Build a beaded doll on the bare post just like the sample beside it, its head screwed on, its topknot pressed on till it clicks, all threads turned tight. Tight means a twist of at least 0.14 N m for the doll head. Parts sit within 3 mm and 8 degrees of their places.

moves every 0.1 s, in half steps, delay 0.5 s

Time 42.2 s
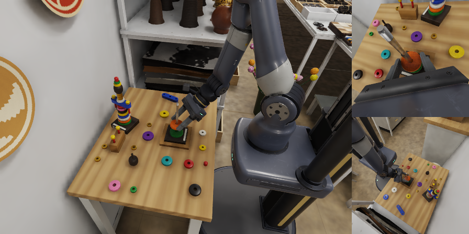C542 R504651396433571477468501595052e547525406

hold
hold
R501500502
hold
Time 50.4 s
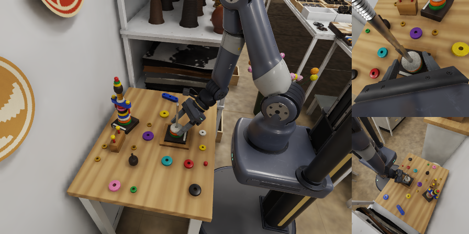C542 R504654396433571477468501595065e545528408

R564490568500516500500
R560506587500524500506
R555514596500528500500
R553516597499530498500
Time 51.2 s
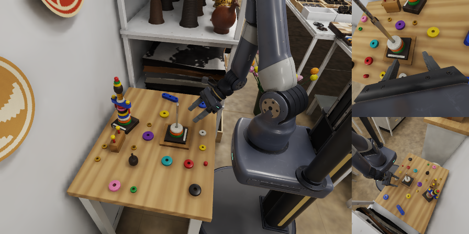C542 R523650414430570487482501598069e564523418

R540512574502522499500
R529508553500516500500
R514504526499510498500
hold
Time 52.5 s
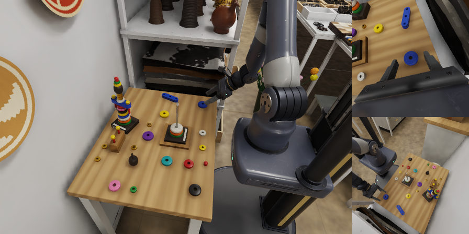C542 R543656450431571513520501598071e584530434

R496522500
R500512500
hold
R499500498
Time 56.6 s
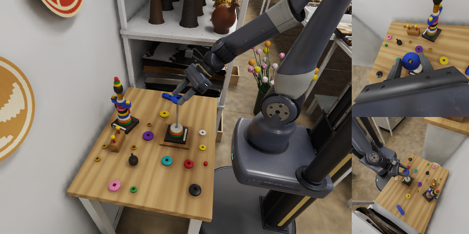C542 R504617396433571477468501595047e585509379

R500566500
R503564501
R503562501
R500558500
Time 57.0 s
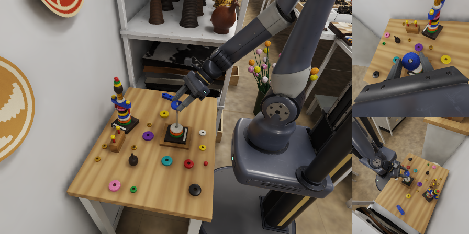C542 R504626396433571477468501595047e575511387

R500550500
R500534500
R500522500501498502513
hold
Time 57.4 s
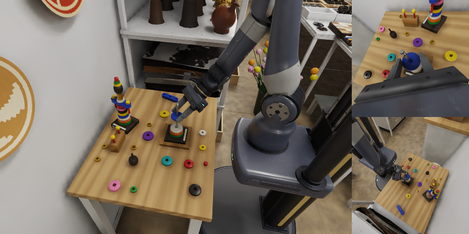C542 R504640396433571477468501595047e558518399

R503502501
hold
hold
hold
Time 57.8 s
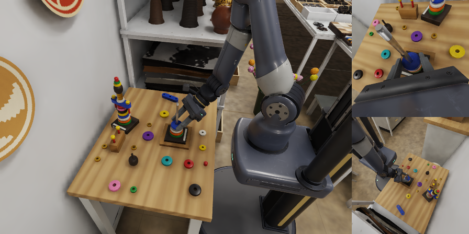C542 R504650396433571477468501595047e548524406

hold
R513484505
R527468510
R530462517
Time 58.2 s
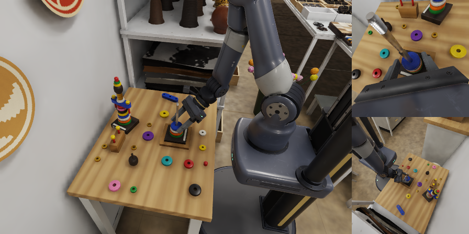C542 R504650396433571477467501595060e548525406

R524468529
R504490551
R480516571499500498508
R463532583
R458538585
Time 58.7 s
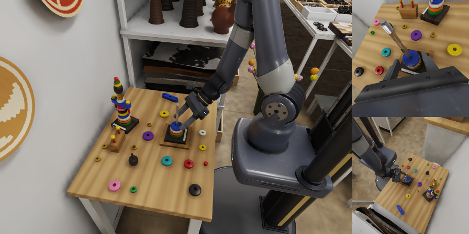C542 R508646397433570477467501595060e553522405

R456540586
R460536582
R468528565
R479520545
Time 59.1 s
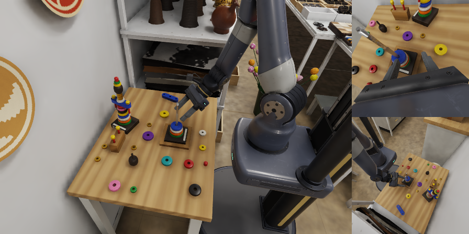C542 R505647412434571476467501594060e557523412

R488510523
hold
hold
hold
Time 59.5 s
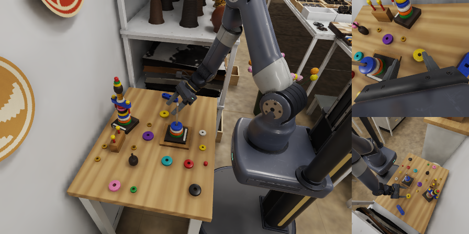C542 R497655429434571476467502594068e551533424

hold
hold
hold
hold
hold
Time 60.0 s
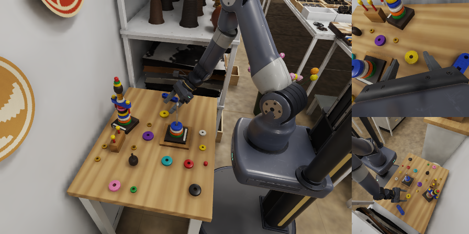C542 R495656432434571476467501595068e550534426

hold
R491510495
R483520492502500499493
R479528492
R479528492
R486526493
R497522497
R500514500
hold
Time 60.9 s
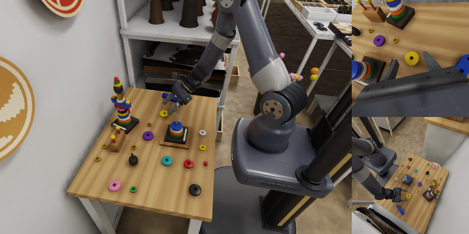C542 R493659431434571477467501595067e548536426

hold
R502498499500500500474
hold
hold
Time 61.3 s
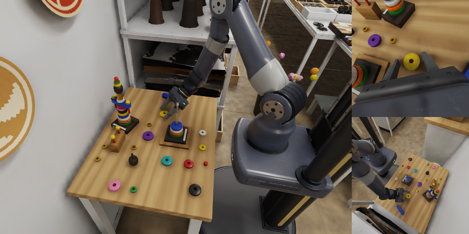C542 R490665430434571477467501595061e543541428

hold
hold
hold
hold
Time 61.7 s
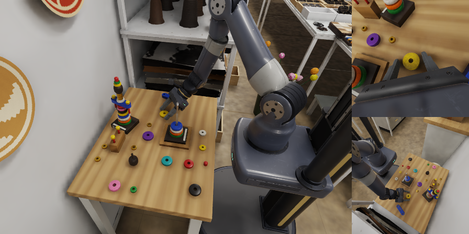C542 R490665430434571477467501595056e543541428

hold
R499480498
R498458496
R496436486
R494418477
R492410468
R492410464
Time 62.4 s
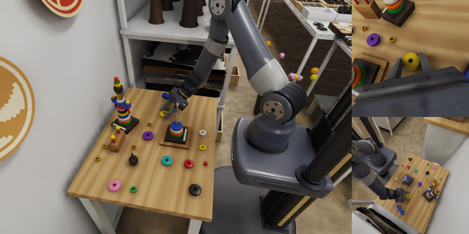C542 R490665430434571477467501595045e544540427

R491410460499500503500
R492412459
R500414456
R510418449
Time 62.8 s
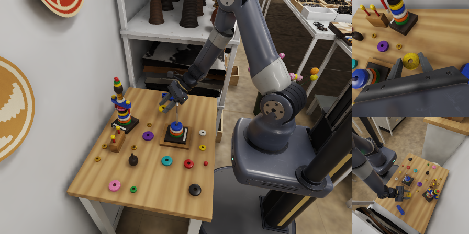C542 R489650427434572477468500595045e551528415

R526432442
R543446436
R556464435
R562480439
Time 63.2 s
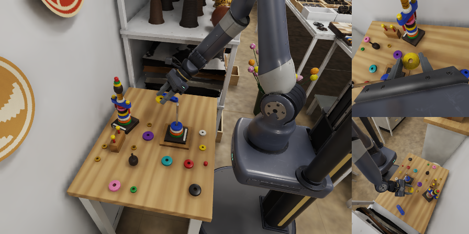C542 R487633420433571477468500595045e559519403

R554492454
R539498469
R519502485
hold
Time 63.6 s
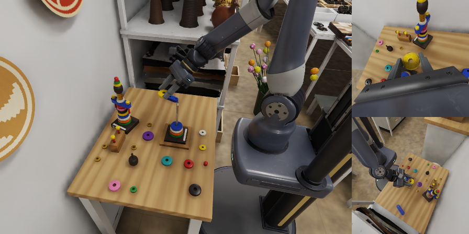C542 R492617407433571477468500595045e575511387

hold
hold
hold
hold
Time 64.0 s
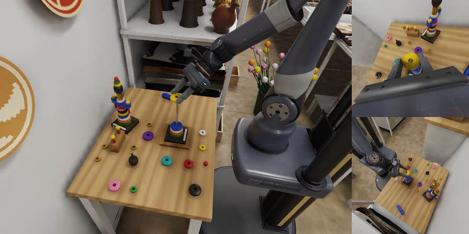C542 R504615396433571477468500595045e588509377

hold
R499500503
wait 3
R501508502
R501518502
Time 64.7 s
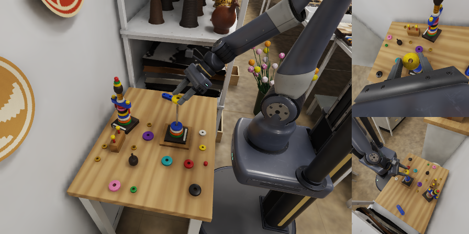C542 R504615396433571477468500595045e588509377

R501524502
R500528500
R500542500
R500554500
R503560501
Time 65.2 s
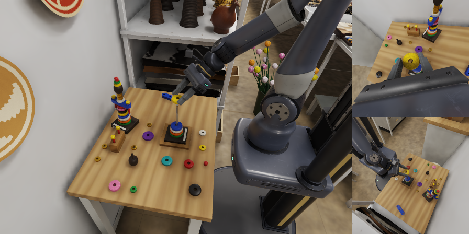C542 R504616396433571477468500595045e586509379

R503560501
R500560500
R500558500
R500550500
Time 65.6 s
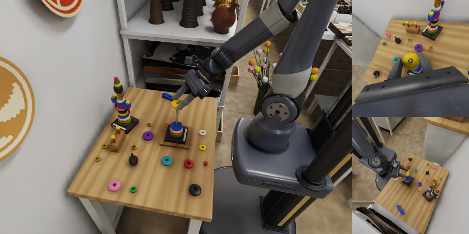C542 R504624396433571477468500595045e576511386

R501544502
R500532500
R502518499500500500513
R502508499
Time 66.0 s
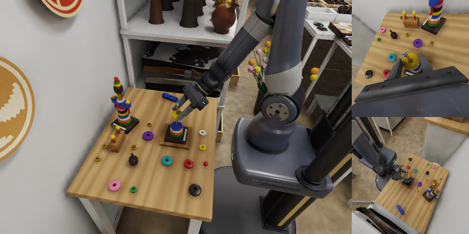C542 R504636396433571477468501595045e565514394

hold
hold
hold
hold
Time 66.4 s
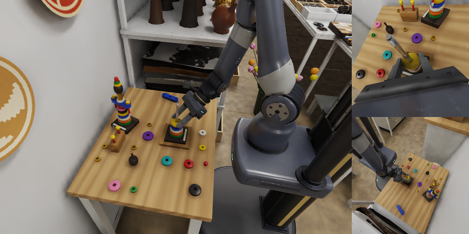C542 R504646396433571477468501595045e553521402

R518490505
R535482510
R546476510500498500500
R547478503500494500500
R540490473500484500500
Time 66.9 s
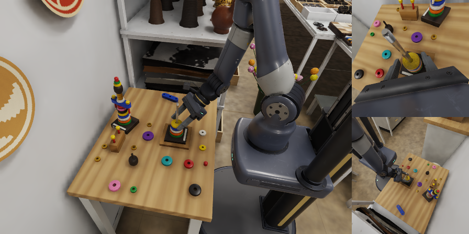C542 R504647396433571477468501595058e552522403

R528504441499474498507
R516514420499468498500
R512520415500466500500
R510522412500464500500
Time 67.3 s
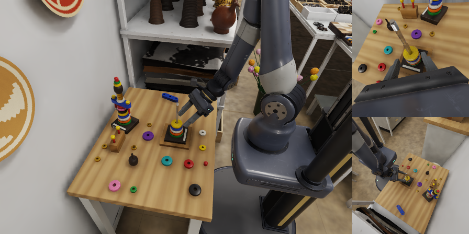C542 R512643398433571476466500594058e559519403

R510522412500464500500
R509522414500466500500
R509520414498466501500
R511520414498464501500
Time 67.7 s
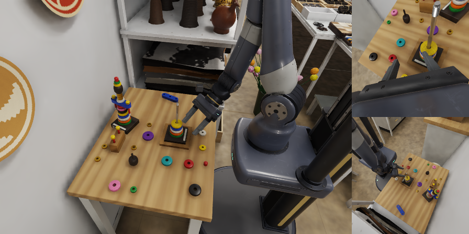C542 R517644384440571463449501586065e560518401

R512520415500464500500
R512520415500466500500
R511520418500468500500
R509516434498472501500
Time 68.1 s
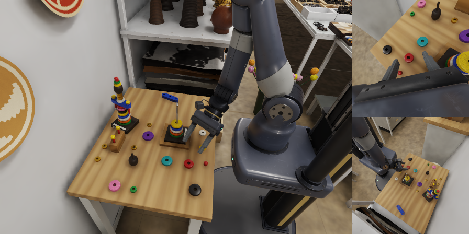C542 R520650363453571447425501567065e544524395

R508510455498480501500
R503504479500490500500
hold
R500500500
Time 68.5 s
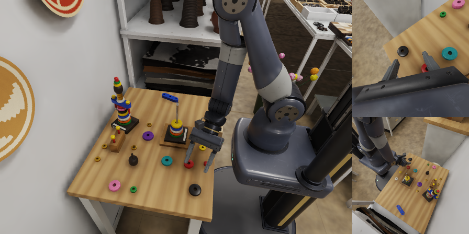C542 R522654346467571438412501547065e536527386

hold
hold
R498508492
R494520483498500501492
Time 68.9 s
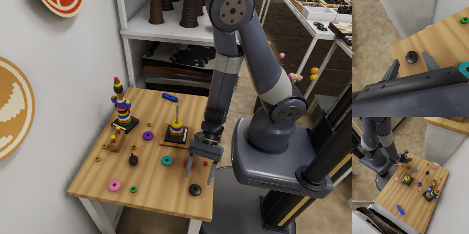C542 R523656338475571434407500536065e531530377

R491528480
R492530482
R496528486
R499522494500500500500
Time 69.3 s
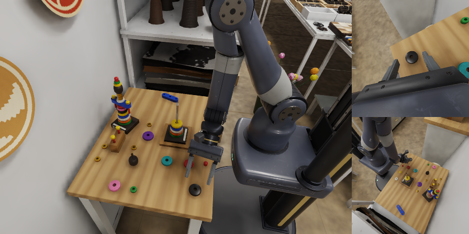C542 R523657337475571434407501536065e530531376

R502512499
hold
hold
R501500502500500500474
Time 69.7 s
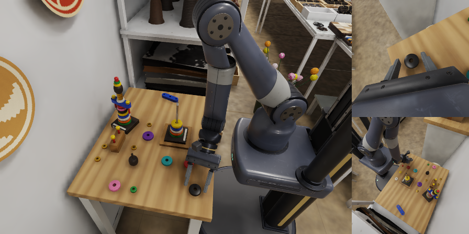C542 R521663333475571434407501536057e524537372

hold
hold
hold
hold
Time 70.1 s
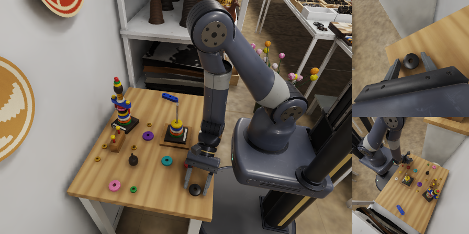C542 R521665333475571434407501536057e521540370

hold
hold
hold
R501478502
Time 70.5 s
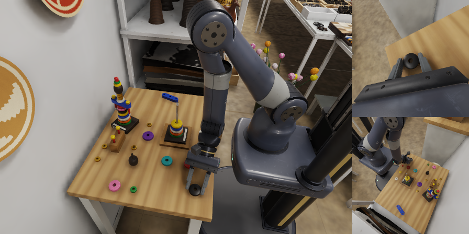C542 R521665333475571434407501536042e521540370

R500454504
R500430513
R495414527
R490410542
R487414554
R484424567
R483432574
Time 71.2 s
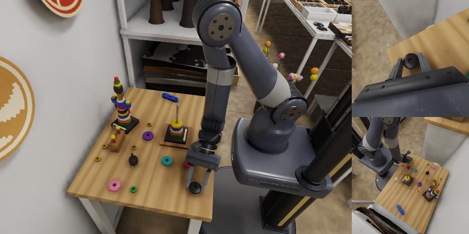C542 R521658333475571434407501536042e531530373

R482436576
R481436579
R480442582
R479450584
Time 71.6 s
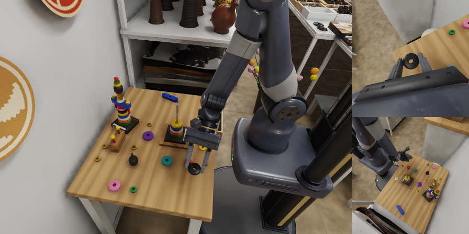C542 R518639343475571434407500536042e557515381

R477458590
R476466592
R477476594
R478484591
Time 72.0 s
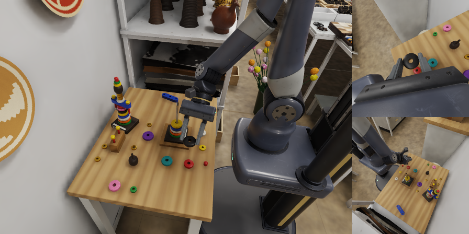C542 R514627358475571434407501536042e569512383

R481492575
R488498550
R494500525
hold
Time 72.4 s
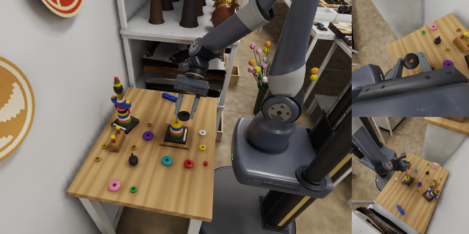C542 R509616381475571434407501536042e570512390

hold
hold
hold
hold
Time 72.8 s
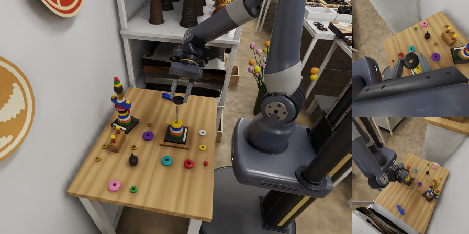C542 R505615395475570433407501536042e566514396

hold
R499498498
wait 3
R503510501
R503522501
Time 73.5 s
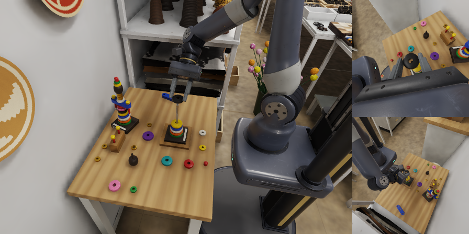C542 R505615395475570434407501536042e566514396

R500528500
R500534500
R500548500
R502560499
R502566499
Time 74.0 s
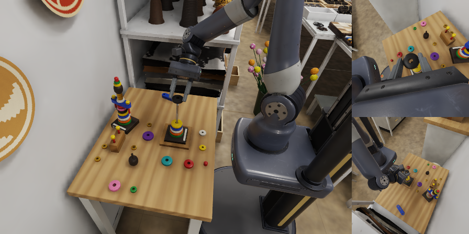C542 R505616395475570434407501536042e565515397

R501564502
R501558502
R502552499
R502536499
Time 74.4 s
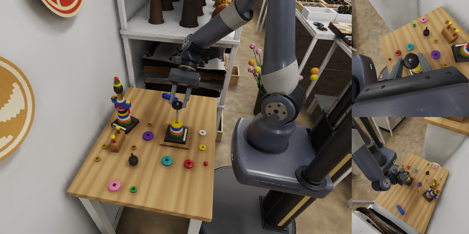C542 R505626395475570433407501536042e559518402

R502522499502500499512
hold
R500502500500500500500
hold
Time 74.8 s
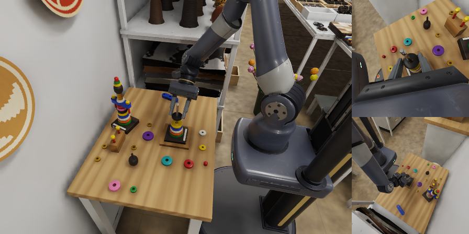C542 R505638395475570433407501536042e552523407

hold
hold
R502478499
R502454499
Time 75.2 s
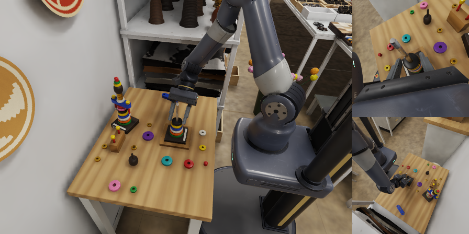C542 R505644395475571434407501536054e548526410

R503428501
R500408500
R500400500
R499408498
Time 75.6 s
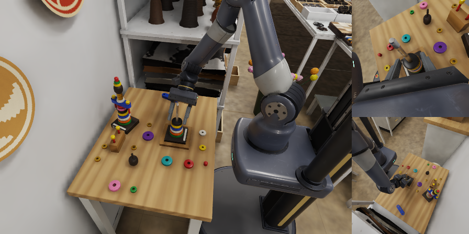C542 R505642395475571434407501536054e549525409

R491432489502502499500
R478460475504506498509
R459496457505508498500
R443524443505508498500
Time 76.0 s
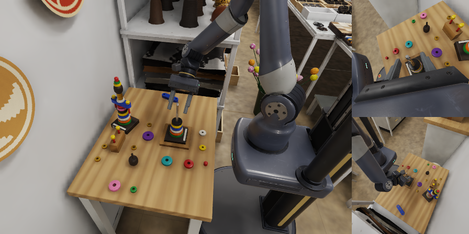C542 R505627395475571434407501536054e558519402

R437540434505506498500
R437548434504506498500
R440554437504506498500
R441556439504506500500
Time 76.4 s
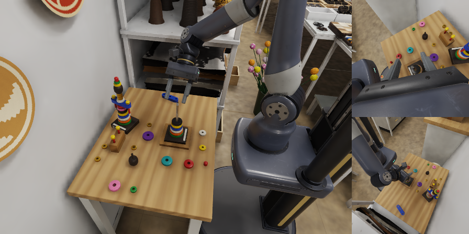C542 R501614391474573437408501539060e567514393

R440556437504506500500
R440556437504506498500
R443558438504504498500
R443556438502504499500
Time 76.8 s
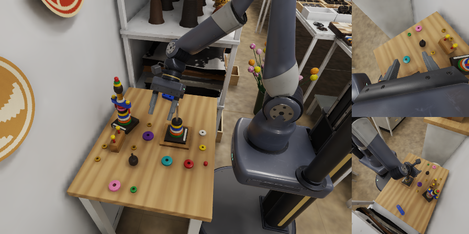C542 R488623377473576441410502543063e558516390

R441556439502506499500
R441556439504506500500
R441556439504504500500
R445552442504504498500
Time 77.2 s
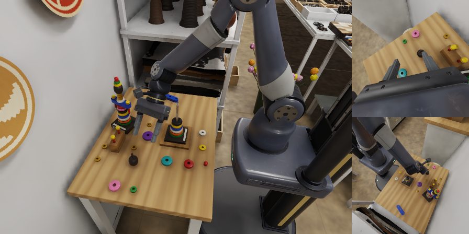C542 R473637362472578445412501547063e540524385

R458542456502504499500
R471530469
R486514484501502502500
hold
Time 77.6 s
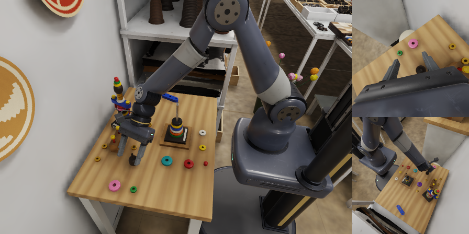C542 R462648350471580448413501550063e530531380

hold
R502498504500500500500
hold
hold
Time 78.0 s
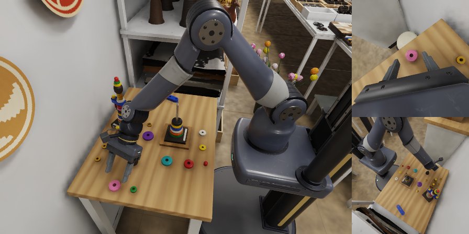C542 R453657340470581450414501552063e520541373

hold
hold
hold
R503496503
